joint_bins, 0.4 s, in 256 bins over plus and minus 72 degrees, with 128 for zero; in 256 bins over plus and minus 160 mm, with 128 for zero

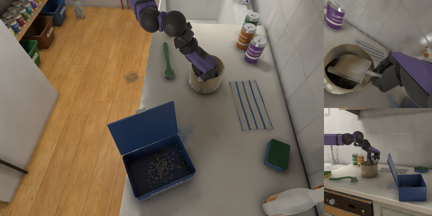R joints -27 43 53 -47 -55 3, 525 434 117, 4 2 -100, 32 95 3, 9, tips 17 34 122, 24 59 122, 7 58 122, -8 29 64, -17 31 57. Torso joints 522. Base. Camera 1048 345 710, -53 -7 -85, -10 99 -3

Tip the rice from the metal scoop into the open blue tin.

128 128 128 128 128 128 0 128 128 128 128 128 128 128 128 128 128 128 128 128 128 128 128 128 128 128
